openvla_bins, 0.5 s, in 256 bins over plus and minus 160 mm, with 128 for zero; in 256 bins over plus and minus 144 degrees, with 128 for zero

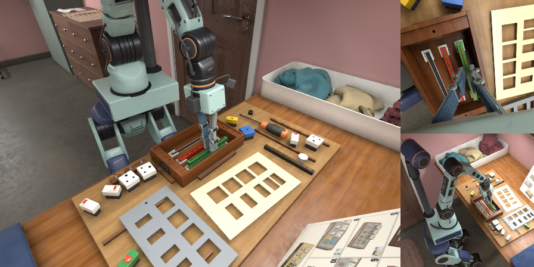R 30 29 660, 13 83 54, 67 33 -67, 11. Base. Camera 1278, -1 -79 -61

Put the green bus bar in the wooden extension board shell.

128 133 132 128 128 128 0 128 128 128
